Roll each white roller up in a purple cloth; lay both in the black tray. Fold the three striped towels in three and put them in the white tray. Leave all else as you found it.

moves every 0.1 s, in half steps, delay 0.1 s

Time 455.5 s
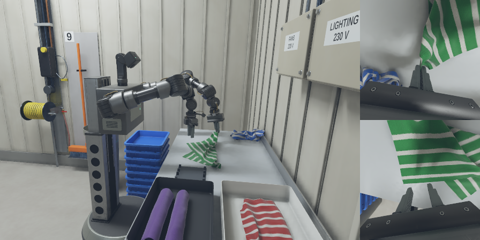C515 R518623615500600500536500407038e495534562 L568622636520598497410520540003e514533680

R493502520500506500500
hold
hold
hold
hold
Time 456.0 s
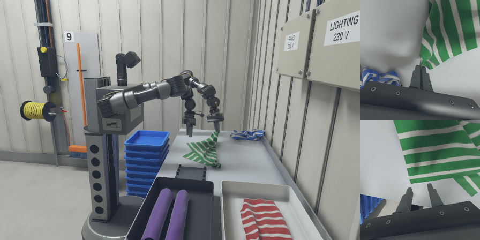C515 R517623618500600500533500405038e495535564 L568622636520598497410520540003e514533680

R500510504
R500522508
R500536512
R500544514500502500500
R502544514
R500540510
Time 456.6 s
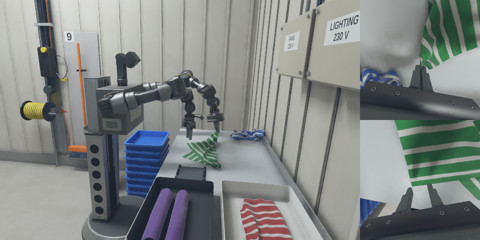C515 R517631621500600500532500405038e496541568 L568622636520598497410520540003e514533680

R500530506
R500524502
R500518500
R498516500
R500510500
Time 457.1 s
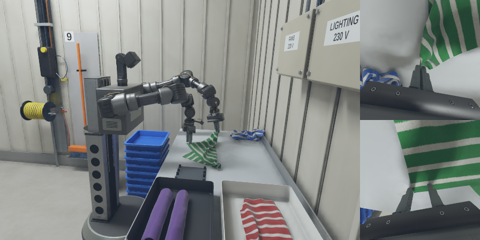C515 R517638622500600500532500405038e497546569 L568622636520598497410520540003e514533680

R500506500
R500504500
hold
hold
R500504500502500500497
hold
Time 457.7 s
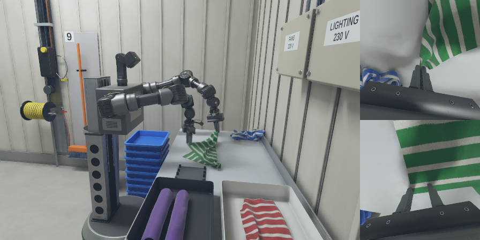C515 R517639622500600500532500405036e497546569 L568622636520598497410520540003e514533680

R500504500500500500497
R500504500500500500497
R500504500500500500497
hold
R498504500500500500497
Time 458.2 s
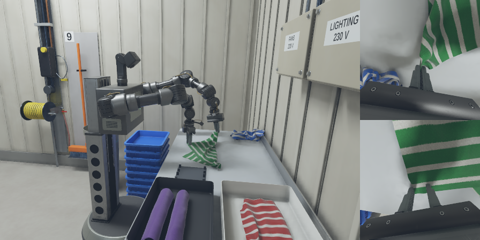C515 R517639622500600500532500405031e497546569 L568622636520598497410520540003e514533680

hold
R500504500500500502497
hold
R500504500500500500497
hold
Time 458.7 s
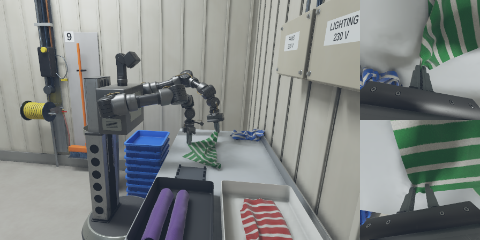C515 R517639622500600500532500405023e497546569 L568622636520598497410520540003e514533680

R498504500502500500497
hold
R500504500500500500497
hold
R500504500500500500497
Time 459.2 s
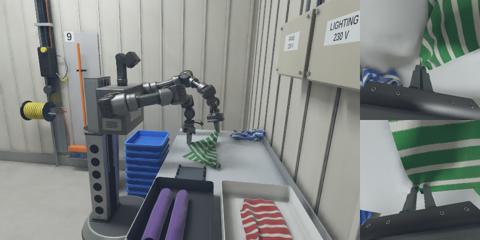C515 R517639622501600500532500405018e497546569 L568622636520598497410520540003e514533680

hold
R498504500500500502497
hold
R498504500500500500497
hold
